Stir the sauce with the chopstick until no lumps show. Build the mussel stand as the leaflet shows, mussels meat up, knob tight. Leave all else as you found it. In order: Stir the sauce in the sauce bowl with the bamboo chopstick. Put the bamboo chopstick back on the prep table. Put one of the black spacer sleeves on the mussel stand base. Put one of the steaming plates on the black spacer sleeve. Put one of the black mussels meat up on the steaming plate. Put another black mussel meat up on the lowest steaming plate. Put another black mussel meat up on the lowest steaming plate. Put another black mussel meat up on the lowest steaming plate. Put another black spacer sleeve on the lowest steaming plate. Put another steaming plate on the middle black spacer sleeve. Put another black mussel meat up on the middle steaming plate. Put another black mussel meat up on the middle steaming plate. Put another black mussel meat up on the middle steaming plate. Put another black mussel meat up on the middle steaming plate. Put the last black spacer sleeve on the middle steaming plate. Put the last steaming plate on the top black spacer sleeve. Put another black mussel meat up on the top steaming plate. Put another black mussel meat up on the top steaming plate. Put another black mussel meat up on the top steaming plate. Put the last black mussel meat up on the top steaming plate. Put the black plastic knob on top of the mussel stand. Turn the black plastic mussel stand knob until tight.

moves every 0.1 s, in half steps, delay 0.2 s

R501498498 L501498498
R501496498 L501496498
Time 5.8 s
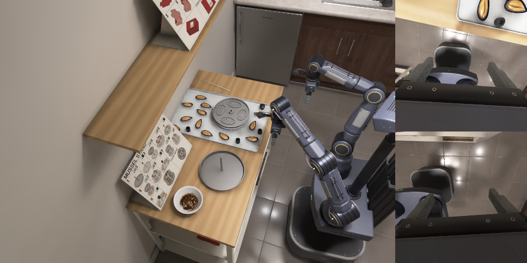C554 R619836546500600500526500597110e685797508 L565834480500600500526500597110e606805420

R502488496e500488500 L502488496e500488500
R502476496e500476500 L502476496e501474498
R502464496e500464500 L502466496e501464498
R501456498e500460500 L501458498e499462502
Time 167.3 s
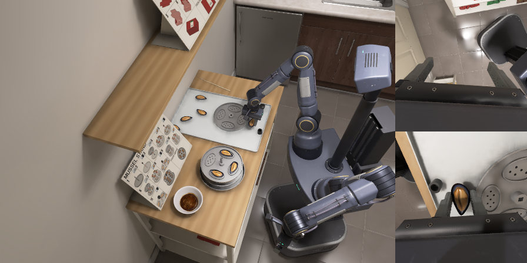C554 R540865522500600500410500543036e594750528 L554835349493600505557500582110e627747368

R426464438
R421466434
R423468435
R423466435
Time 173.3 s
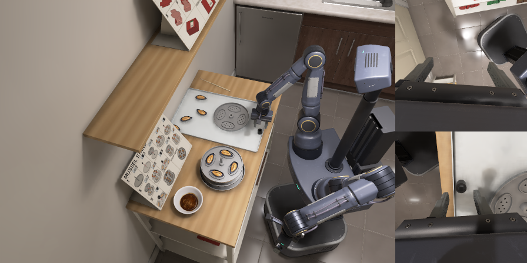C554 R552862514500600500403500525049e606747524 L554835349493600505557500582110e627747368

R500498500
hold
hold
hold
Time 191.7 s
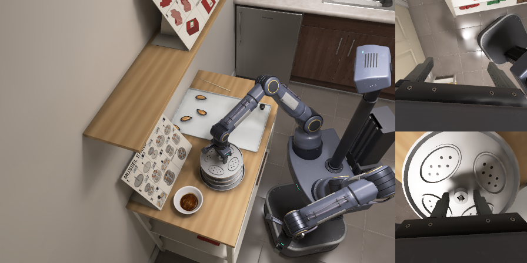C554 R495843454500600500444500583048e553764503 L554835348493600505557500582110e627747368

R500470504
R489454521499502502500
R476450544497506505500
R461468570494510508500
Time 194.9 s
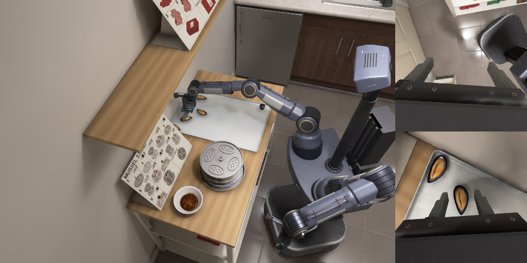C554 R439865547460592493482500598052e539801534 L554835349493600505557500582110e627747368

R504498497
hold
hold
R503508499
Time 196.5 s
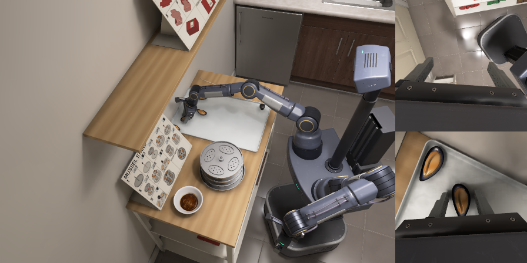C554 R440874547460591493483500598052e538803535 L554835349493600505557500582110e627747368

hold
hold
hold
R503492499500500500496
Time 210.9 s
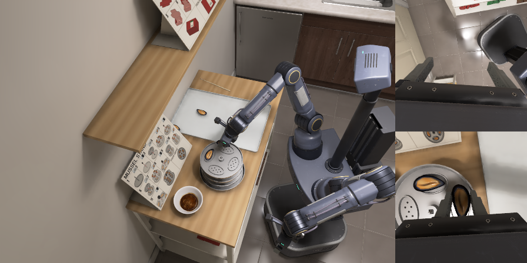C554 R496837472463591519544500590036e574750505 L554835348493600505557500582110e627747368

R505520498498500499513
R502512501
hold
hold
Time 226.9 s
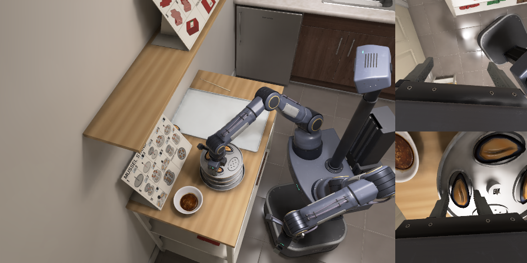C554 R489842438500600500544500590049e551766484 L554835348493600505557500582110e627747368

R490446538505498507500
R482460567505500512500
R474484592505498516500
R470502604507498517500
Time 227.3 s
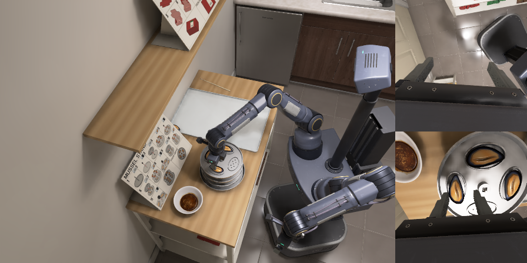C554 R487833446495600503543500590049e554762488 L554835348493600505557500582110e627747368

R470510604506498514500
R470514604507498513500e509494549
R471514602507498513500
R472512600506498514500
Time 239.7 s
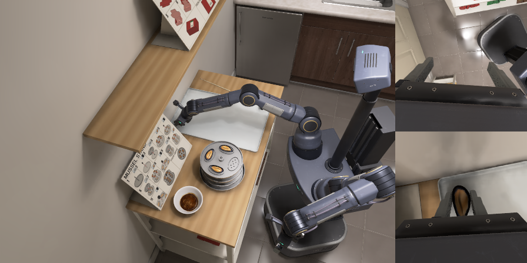C554 R431866536450583526546500589036e534793515 L554835349493600505557500582110e627747368

hold
R503486499500504500500
R505472498500510500500
R514448489499518502500
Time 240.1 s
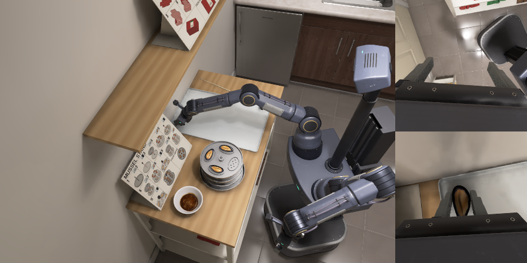C554 R431866536451583526546500589036e534793515 L554835349493600505557500582110e627747368

R526432479500524500500
R538434463500530500500
R550444449500534500500e522450453
R562456439501536498500e525450450
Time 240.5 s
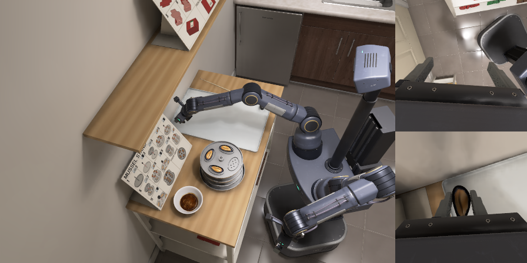C554 R436853531455583534561501579036e538783508 L554835349493600505557500582110e627747368

R569464429501536498500
R573470427500534500500
R573474425500532500500
R573474425501532498500
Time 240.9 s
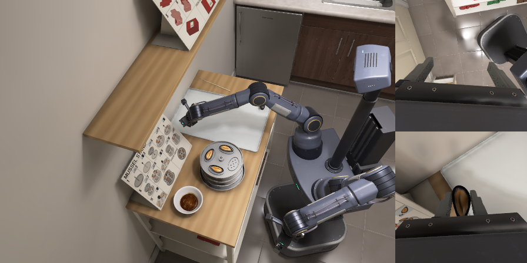C554 R447846519464583544578500563036e542775499 L554835348493600505557500582110e627746368

R573476422501532498500
R572474424498532499500
R573474425498532499500
R573474425500532500500
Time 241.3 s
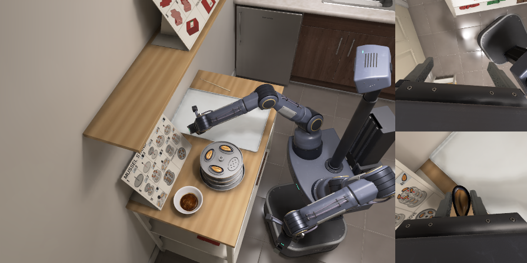C554 R465839500477583551592500540036e551766486 L554835348493600505557500582110e627746368

R573476422501532498500
R573476422499532497500
R574476423498532499500
R573474425500532500500
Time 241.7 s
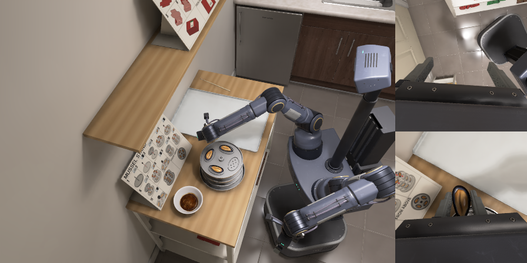C554 R480834483490583555599500517036e557763476 L554835348493600505557500582110e627746368

R572474424501532498500
R572476424498534499500
R571482426498534499500
R565492432500534500500
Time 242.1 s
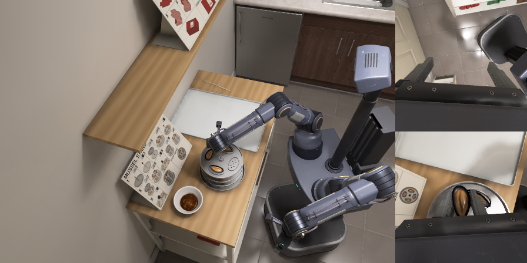C554 R496828466504583556600500492036e562762468 L554835348493600505557500582110e627746368

R559506440500536500500e500514473
R547530454498534499500
R535550466498530499500
R521552479499522497500
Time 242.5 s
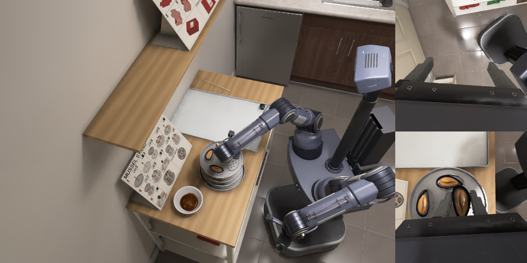C554 R507829454516583554595501470036e563763463 L554835348493600505557500582110e627747368

R510542494500512500500
R504532502499506502500
R501522503498502499513
R501512503
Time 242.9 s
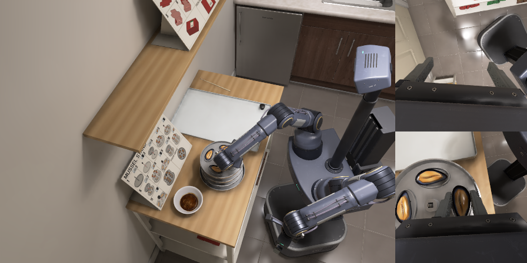C554 R511840450525583551590500456036e561767459 L554835348493600505557500582110e627747368

hold
hold
hold
hold
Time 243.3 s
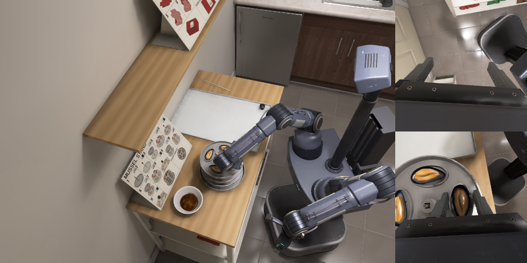C554 R511842450525583550590499456049e560768459 L554835348493600505557500582110e627747368

hold
hold
R500500504
hold
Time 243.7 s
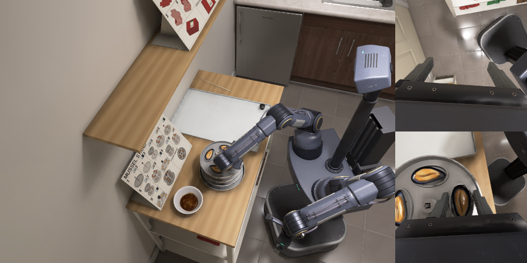C554 R511842450525583550590499456049e560768459 L554835348493600505557500582110e627747368

hold
R503498504
hold
R501496503
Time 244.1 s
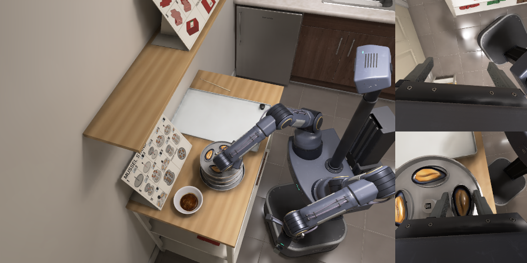C554 R511842450525583550590499456049e560768459 L554835348493600505557500582110e627747368

R501486503
R504474506499500502500
R509458518496498503500
R518450536494494504500
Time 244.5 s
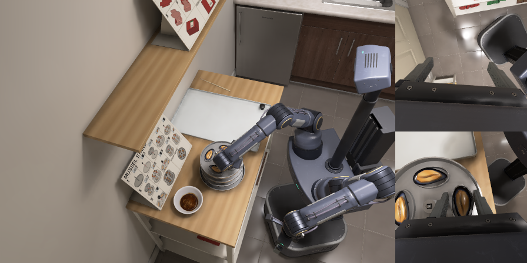C554 R511839451525583550590500456049e561767460 L554835348493600505557500582110e627747368

R529466564488490505500
R537494583486488506500
R540512594486490506500
R539520591487490504500
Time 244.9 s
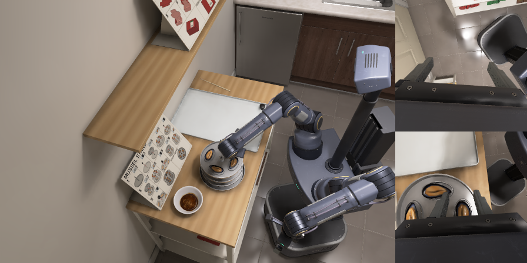C554 R515832460520587546592500461049e567758468 L554835348493600505557500582110e627747368

R537522592487492504500
R534524598487492504500
R529524599488490505500
R522524598489490504500
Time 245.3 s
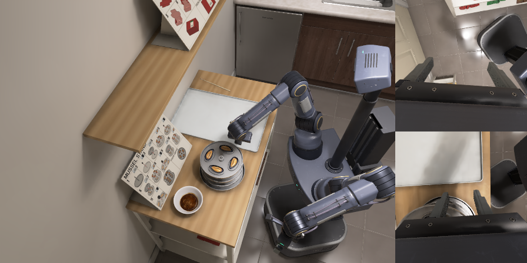C554 R524838483513592537595500468049e580747491 L554835348493600505557500582110e627747368

R517522600487492503500
R514522601487492503500
R514524601487492504500
R515524599487492503500
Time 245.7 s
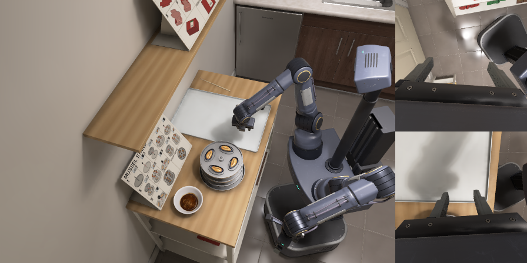C554 R528842502508595530597499474049e585745503 L554835348493600505557500582110e627747368

R523522597489490504500
R531522594489490504500
R542522590487492503500
R550522588487492503500
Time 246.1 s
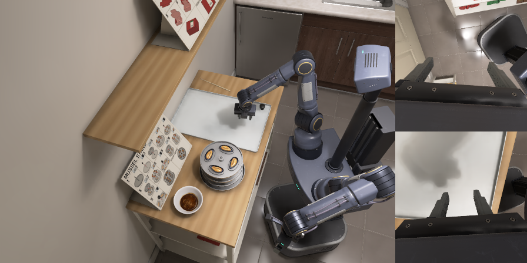C554 R533848526504598520598500482049e594746518 L554835349493600505557500582110e627747368

R558520581487492503500
R564520577488492501503
R570522575488490501500
R571522573488490501500
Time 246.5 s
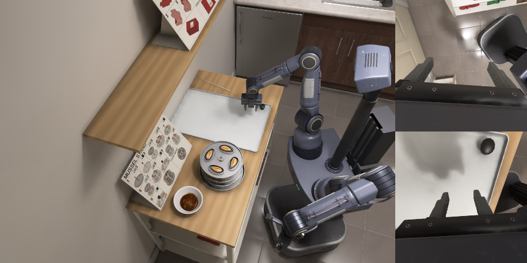C554 R544853544501599510599500488049e604747524 L554835349493600505557500582110e627747368

R564524564488492501500
R554524554490492502500
R537522538495494502500
R521518521
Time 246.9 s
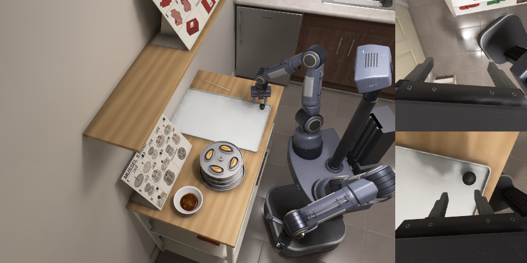C554 R557858556500600502600500493052e606747525 L554835349493600505557500582110e627747368

R509510509500498500500
R504502502
hold
hold
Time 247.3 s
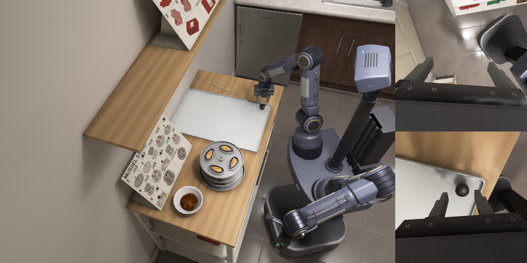C554 R561861561499600500600501496052e602747524 L554835349493600505557500582110e627747368

hold
R501500498
R502500496
hold
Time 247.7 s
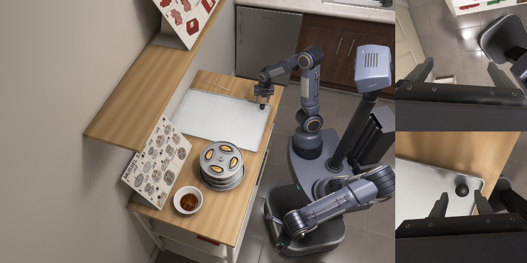C554 R561861561500600500600500496052e602747524 L554835349493600505557500582110e627747368

hold
hold
R501510498
R502522496
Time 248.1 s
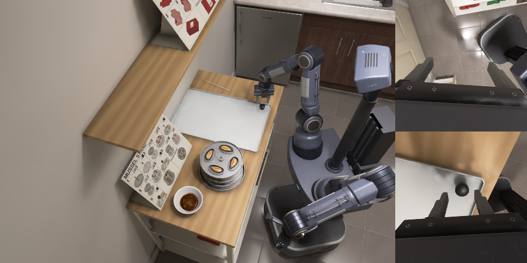C554 R561862560500600500600500496052e602747524 L554835349493600505557500582110e627747368

R504536496
R504544496
R504538497
R503528499
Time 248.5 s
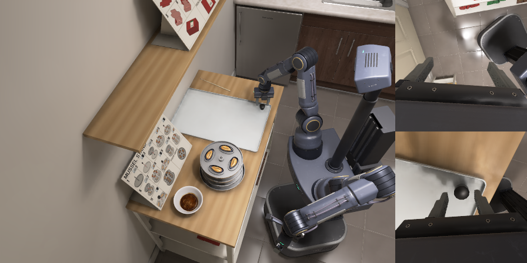C554 R561869559500600500600500496052e592748523 L554835349493600505557500582110e627747368

R503514499
hold
hold
R502498501500500500460
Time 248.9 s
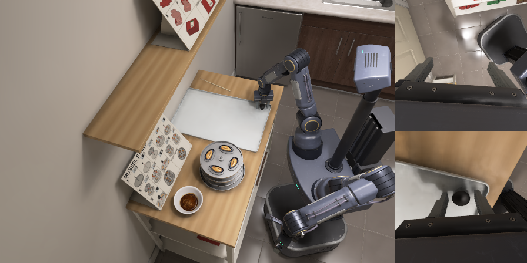C554 R561873559500600500600500496052e587749523 L554835349493600505557500582110e627747368

R502500501500500500460
R503500499500500500460
hold
R502498501500500500461
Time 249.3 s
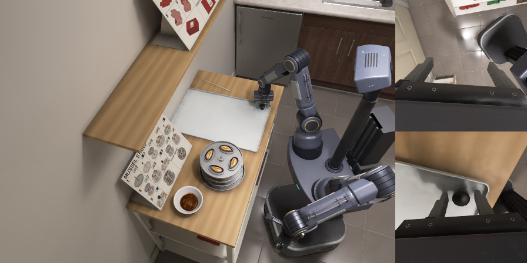C554 R561873559500600500600500496039e587749523 L554835349493600505557500582110e627747368

R502498501
hold
R503492499
R503484499
